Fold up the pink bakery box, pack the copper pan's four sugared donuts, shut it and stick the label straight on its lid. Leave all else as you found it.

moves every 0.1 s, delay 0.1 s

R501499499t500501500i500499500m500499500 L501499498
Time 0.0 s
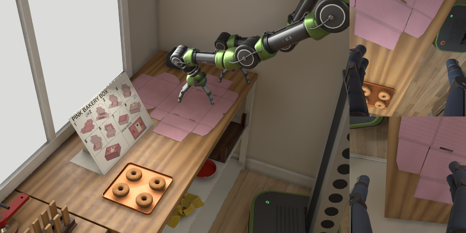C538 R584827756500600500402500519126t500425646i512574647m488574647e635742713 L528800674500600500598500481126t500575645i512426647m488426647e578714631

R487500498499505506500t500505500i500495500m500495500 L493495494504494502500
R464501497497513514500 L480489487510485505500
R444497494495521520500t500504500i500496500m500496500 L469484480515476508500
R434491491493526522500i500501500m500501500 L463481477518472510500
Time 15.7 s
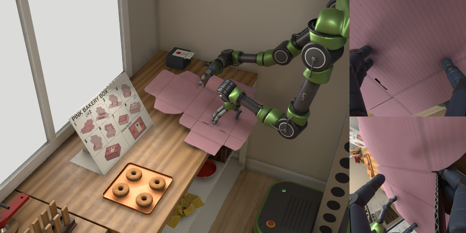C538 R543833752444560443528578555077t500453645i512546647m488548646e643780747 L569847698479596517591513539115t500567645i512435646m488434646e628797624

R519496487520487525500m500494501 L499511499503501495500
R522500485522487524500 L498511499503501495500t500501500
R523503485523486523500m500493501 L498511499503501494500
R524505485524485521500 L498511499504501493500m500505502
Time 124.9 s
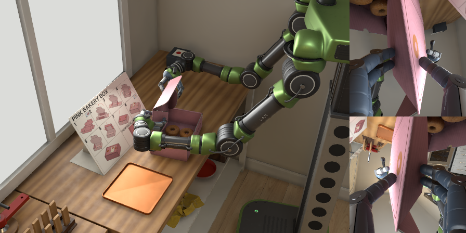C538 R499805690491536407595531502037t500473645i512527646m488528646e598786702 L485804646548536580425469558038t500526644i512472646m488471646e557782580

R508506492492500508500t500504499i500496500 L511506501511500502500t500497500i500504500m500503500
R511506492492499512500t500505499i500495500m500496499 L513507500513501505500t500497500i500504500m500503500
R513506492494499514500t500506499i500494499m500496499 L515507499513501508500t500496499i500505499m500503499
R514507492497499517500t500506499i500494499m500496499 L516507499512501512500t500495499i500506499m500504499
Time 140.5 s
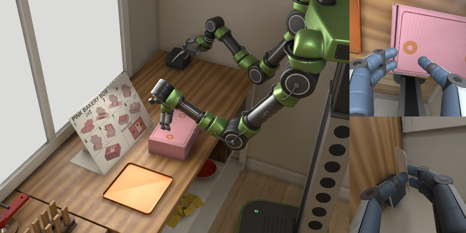C538 R520797784422552535453415522000t500493645i512506646m488507646e610787713 L497811643500600500529500596034t500526645i512475647m488475647e566785593

R494500428500499502500
R495500428500499502500
R495499429
R495499429500498502500
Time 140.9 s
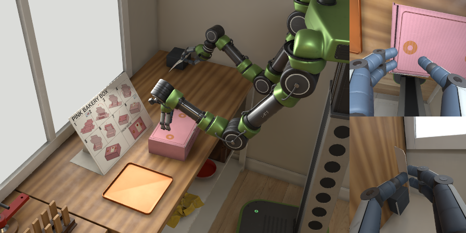C538 R517798761421550535455414521000t500493645i512506646m488507646e615793700 L497811643500600500529500596034t500526645i512475647m488475647e566785593

R495498429
R495497429500498502500
R495497429
R495498429500499502500
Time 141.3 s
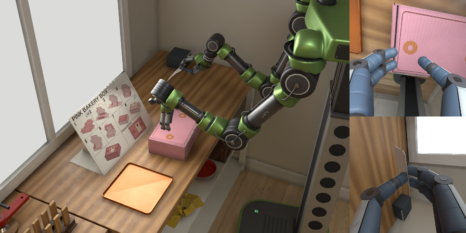C538 R515797738420549534456413521000t500493645i512506646m488507646e620796691 L497811643500600500529500596034t500526645i512475647m488475647e566785593

R495499428
R495500429500498501500
R496501429
R497502429500498500500
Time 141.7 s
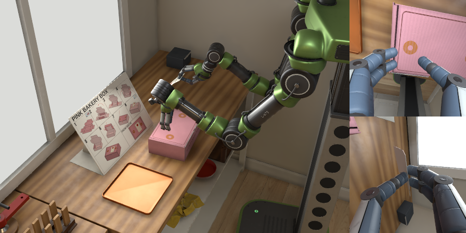C538 R513797714419548533457412520000t500493645i512506646m488507646e624797684 L497811643500600500529500596034t500526645i512475647m488475647e566785593

R498502429500498499500
R499502429500498498500
R499502429499498496500t500507497m500493497
R499503429499498496500
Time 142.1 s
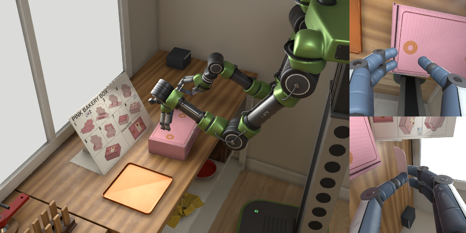C538 R512798691419549532455413519000t500493645i512506646m488507646e625797680 L497811643500600500529500596034t500526645i512475647m488475647e566785593

R498506430499498495500
R498511433499498496500
R498521448500498496500
R499529466
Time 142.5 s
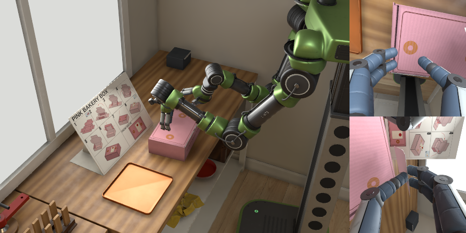C538 R511801669421553530450415519000t500493645i512506646m488506646e620796676 L496811643500600500529500596034t500526645i512475647m488475647e566785593

R502535483
R506537492
R510536495
R513534495
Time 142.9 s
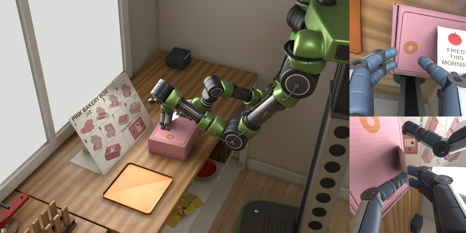C538 R511812662421554530449416518000t500493645i512506646m488506646e622797674 L496811643500600500529500596034t500526645i512475647m488475647e566785593

R514529495
R512522496
R508513498
hold
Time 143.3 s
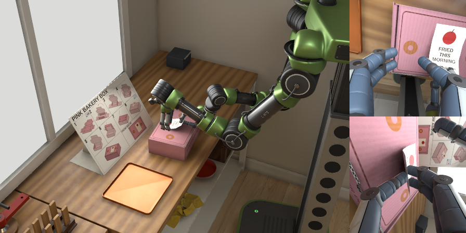C538 R515821661421554529449416518000t500493645i512506646m488506646e628798676 L497811643500600500529500596034t500526645i512475647m488475647e566785593

hold
hold
hold
hold
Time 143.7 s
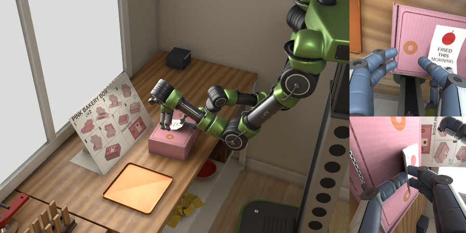C538 R515822661421554529449416518000t500493645i512506646m488506646e629798676 L496811643500600500529500596034t500526645i512475647m488475647e566785593

hold
R502499500
hold
hold
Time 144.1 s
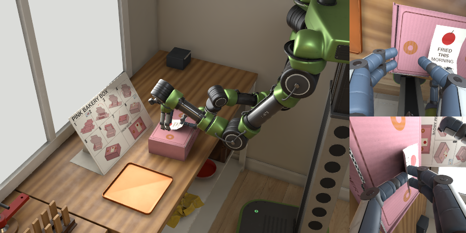C538 R515822661421554529449416518000t500493645i512506646m488506646e629798676 L496811643500600500529500596034t500526645i512475647m488475647e566785593

hold
hold
R503501499 L502504514500502500500
R505502498500501500500 L503509529500503500500
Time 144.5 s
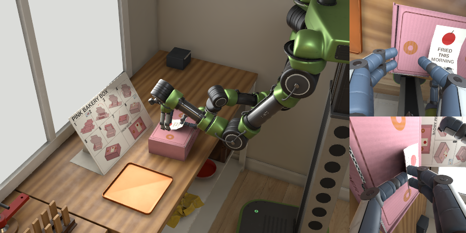C538 R515822661421554529449416518000t500493645i512506646m488506646e629798676 L496811643500600500529500596034t500526645i512475647m488475647e566785593

R506503497 L504513541500505500500
R506503497 L505515544500505500500
R505502498500501500500 L507519543
L509523539500502501500
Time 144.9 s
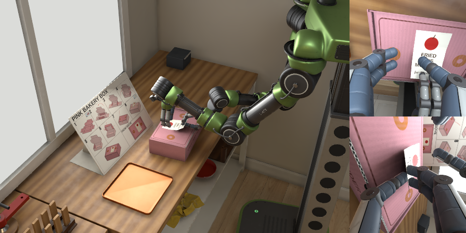C538 R517823660422554530449416519000t500493645i512506646m488506646e630798676 L498816655500600500534500594034t500526645i512475647m488475647e565783598

L509526531
L508527522
L505523513
L501518506
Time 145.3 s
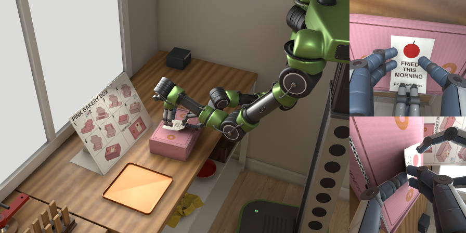C538 R517824660422554530449416519000t500493645i512505646m488506646e630798677 L500824665500600500535500594034t500526645i512475647m488475647e566782603

L496510503
L490505503
L487505504
R500500500 L485504505
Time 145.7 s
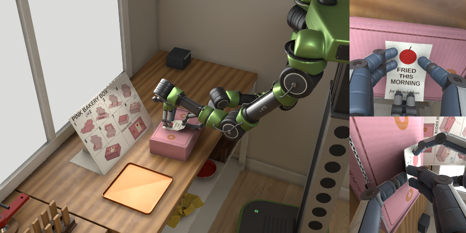C538 R518823660422554531449416519000t500493645i512505646m488506646e630798677 L499826667500600500535500594032t500525645i512476646m488476646e565781604

L489499503i500499500m500499500
L495494499t500502501
L506492487
L516492475
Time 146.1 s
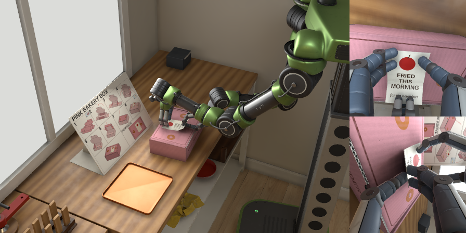C538 R517824660422555530449416519000t500493645i512505646m488506646e630798677 L495826668500600500535500594034t500526645i512475646m488475647e562778605

L522496470
L521501473t500499500
L515506482
L508511491
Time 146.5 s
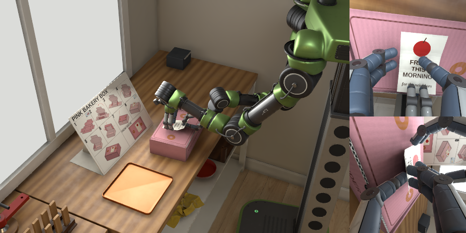C538 R517824660422554530449416519000t500493645i512505646m488506646e630798677 L501825659499600500535500594034t500526646i512475646m488475647e568784600

L504512497
R501499500t500505498i500495498m500495498 L502513498
R502497500t500502499i500498499m500499499 L502512498t500501500
R503495499t500499500i500501500m500501500
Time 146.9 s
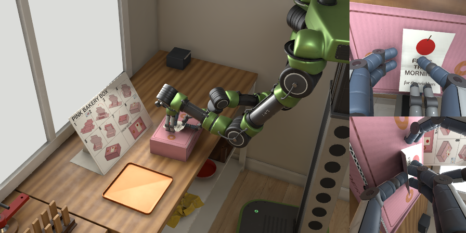C538 R517824660422555530449416519000t500492645i512506647m488506646e630798677 L502827658499600501535499594033t500525645i512475646m488475646e570786598

R506494498t500499500i500502500m500503500 L501511498
R511494496t500498499i500504500m500504500
R518495494t500499498i500505500m500505500 Lt500501502
R525495491i500505500 Li500499502
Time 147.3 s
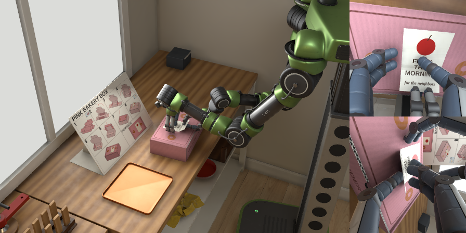C538 R518823659422554531449416519007t500484648i512508646m488508646e631798677 L502827658500600501535499594033t500526644i512476646m488475646e570786598

R532494491t500498497i500509500m500508501 Lt500502502m500499501
R534494492t500499496i500508500m500507501
R528495495 Lt500503502i500496502
Rt500503496m500503500 Lt500503502i500495502
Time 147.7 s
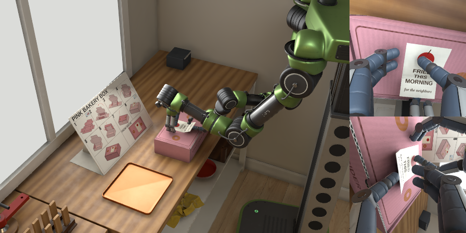C538 R526822657421554531450416519022t500477647i512516646m488516647e636799678 L503827658500600501536499593030t500525645i512479646m488476646e570786598

Rt500505496 Li500494502
Li500493502m500498501
Rt500503500 Lt500504502
Rt500500502 Li500492502m500497501
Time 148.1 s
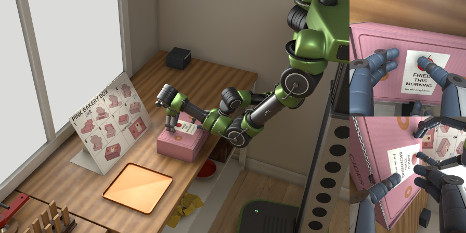C538 R530821657422554530449416519020t500481643i512518646m488518646e639799680 L503826658499600502536499593031t500525645i512478646m488476646e570786598

Li500492502
Lt500505502i500491502
R498501500t500500501
R497501500 L500512498i500491502
Li500490503m500497502
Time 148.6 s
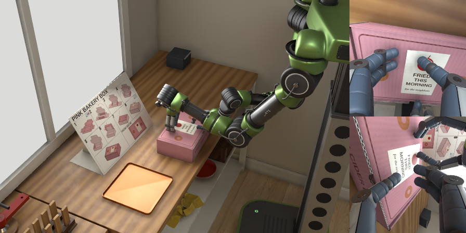C538 R530821657422554530449416519020t500481645i512518646m488518646e639799680 L503826658499600502536499593031t500525645i512477646m488476646e570786598

Lt500506503m500496502
hold
Lt500506502i500490502
Lt500507502i500490502
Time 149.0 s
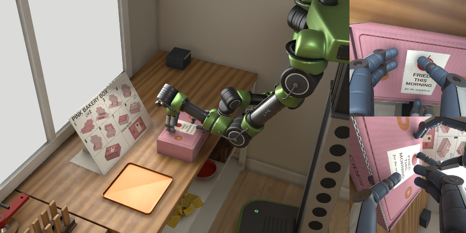C538 R529821657422554531449416519020t500481646i512518646m488518646e638799679 L503826658499600502536499593032t500525646i512476647m488476647e570786598

R502500501t500497500i500504500m500504500 L500511498498500499500
R515498505499500500500 L500502498498503499500
R531495511499501499500t500496500i500504500m500504500 L502493501498506499500m500495501
R540491521496503497500t500494500i500506500m500506500 L511492514499506499500t500507501m500496500
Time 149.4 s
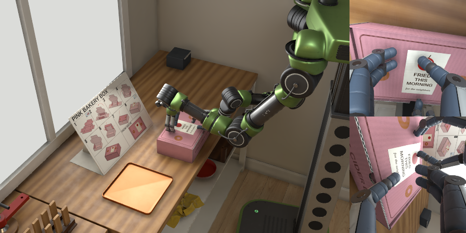C538 R531821657422555530449416520025t500478646i512521646m488521646e639799680 L502826658499600501537499593036t500526646i512472647m488474648e569786598

R541488530493505494500t500496500i500504500m500504500 L521494528m500500499
R538486538490507492500t500492500i500508500m500508500 L521499527t500498499i500504499m500503499
R534487541489508491500t500497500i500503500m500504500 L514505516t500495498i500508498
R527489536490508492500t500493500i500507500m500507500 L507508505
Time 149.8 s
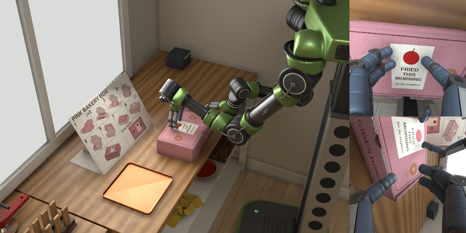C538 R544818667427562529445422529039t500471646i512527647m488527647e650798685 L507825665500600500541500591042t500531647i512469648m488473647e570785601

R520491528492506493500 L505509499t500497499
R513494517495504495500 L511506495500500500500
L519504492i500502500
L526504489t500499500i500502500
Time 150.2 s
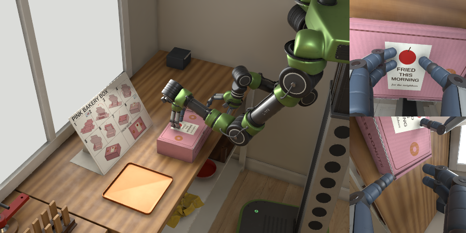C538 R551815676434570528441429539049t500467646i512532647m488532647e655797684 L509826665499600500541500591035t500527645i512474646m488475647e572786601

L529504487
L529503486
R500500499 L529503486
L528503487
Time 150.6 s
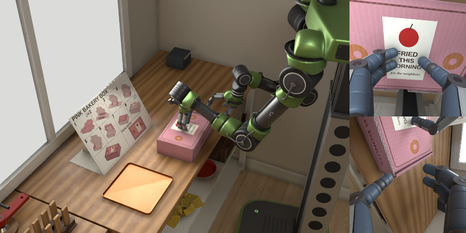C538 R551815677435570528441430540049t500466646i512533647m488533647e655797683 L518827661499600500541500591033t500526645i512476646m488475647e579790597

L527503487i500499501
L521503490
L513500493t500505501i500494501m500495500
L504483492t500507501i500492501m500493500
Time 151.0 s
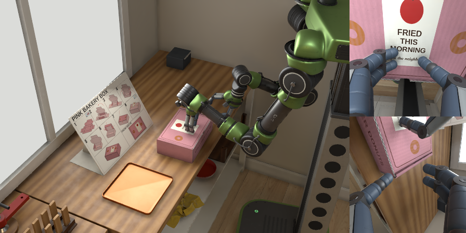C538 R551815676435570528441430540049t500466646i512533647m488533647e655797683 L525827658499600500541500591033t500526645i512476646m488475647e585793593

L496463488m500495500
L486450479t500507500i500492500m500494500
L478449469501500502500t500503500i500497500m500497500
L472459458503500505500t500504499i500496499m500495500
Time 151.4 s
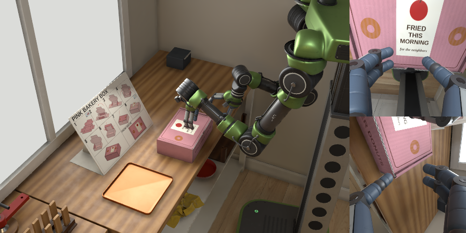C538 R551815676435570528441430540049t500466646i512533647m488533647e655797683 L523816654500600500541500591049t500534646i512467647m488468647e584793593

L468470451506500508500
L466480446507500510500t500503500i500496500m500496500
L466485445508500510500t500503500m500496500
L470489452507499509500i500497500
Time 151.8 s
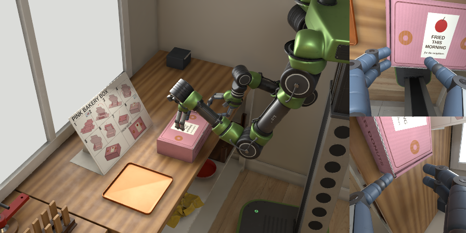C538 R551815676435570528441430540049t500466646i512533647m488533647e655797683 L512806638491599507541497591056t500537646i512464647m488464647e580792589

L476491462505499508500
L485494477503500505500
L493497488
hold
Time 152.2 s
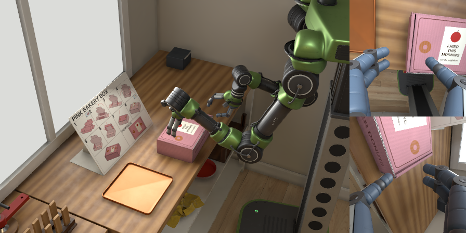C538 R551815676435570528441430540049t500466646i512533647m488533647e655797683 L504804627484598513541495591060t500539646i512462647m488462647e579792583

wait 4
R502499500
R503499500 L502499501
hold
R502499500
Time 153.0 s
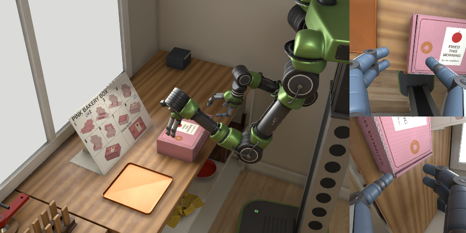C538 R551815676435570528441430540049t500466646i512533647m488533647e655797683 L504804626483598513541495591060t500539646i512462647m488462647e578792583

hold
R501499500
hold
hold
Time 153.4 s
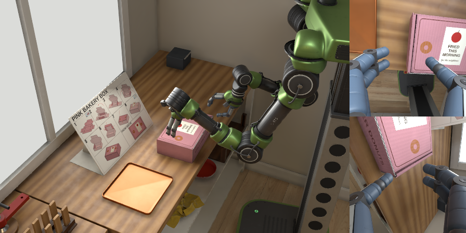C538 R552815676435570528441430540049t500466646i512533647m488533647e656797684 L504803627483598513541495591060t500539646i512462647m488462647e579792583

hold
hold
hold
hold
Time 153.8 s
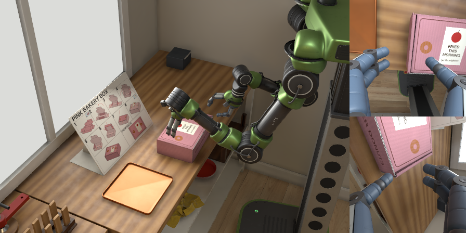C538 R552815676435570528441430540049t500466646i512533647m488533647e656797684 L504803627483598513541495591060t500539646i512462647m488462647e579792583

done
